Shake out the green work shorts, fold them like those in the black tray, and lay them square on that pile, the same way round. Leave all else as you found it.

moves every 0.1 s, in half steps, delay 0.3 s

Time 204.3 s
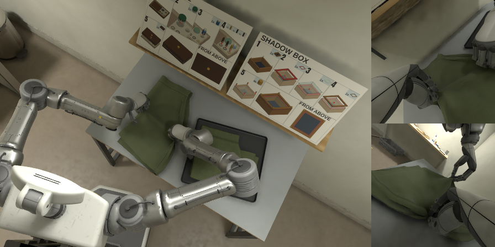C569 R517874370499600509415495552000t518548630i524563635m506564634r489561631e568760302 L475856399500600500436500424000t518451632i525438636m506439635r489445631e369803388

Rt502521490i497483493 Lt503475487
Rt502521490 Lt503475487
Rt502521490 Lt503475487
Rt502521490i497482493 Lt503475487
Rt502521490 Lt503475487
Rt502521490r500499500 Lt503475487
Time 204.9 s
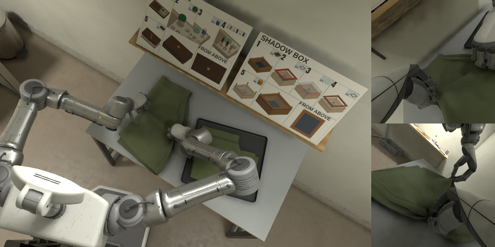C569 R517873370499600509415495552000t518548631i525563635m506563634r489559631e568760302 L475856399500600500436500424000t518451632i525438636m506439635r489445631e369803388

Rt502522490m500492497 Lt503475487
Rt502522489 Lt503475487
Rt502522489 Lt503475487
Rt502522489i497481492r500499500 Lt503475487
R497494497501500502500t502522489 L497496499t503475487
R499484496503500503500t502522489 L497494499501500497500t503475487
R502478493506500504500t502522489 L497492499t503475487
R502476493506500504500t502522489 L497492497501500497500t503475487
R502474493506500504500t502522489 L497490497t503475487
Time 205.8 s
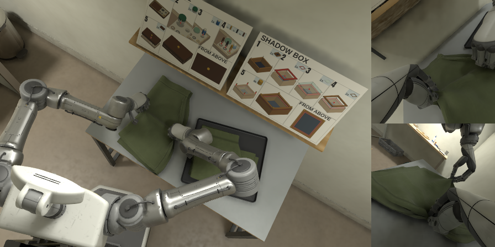C569 R517873370498600509415493552000t518548631i524563635m507562634r489557631e569760301 L475856399500600500436500424000t518451632i525438636m506439635r489445631e369803388

R501470496506498506500t502522489 L497490497504500499500t503475487
R501468497507498508500t502522489 L497490497t503475487
R503470497507500508500t502522489 L497492497503500497500t503475487
R503470497509502510500t502522489 L497490499t503475487
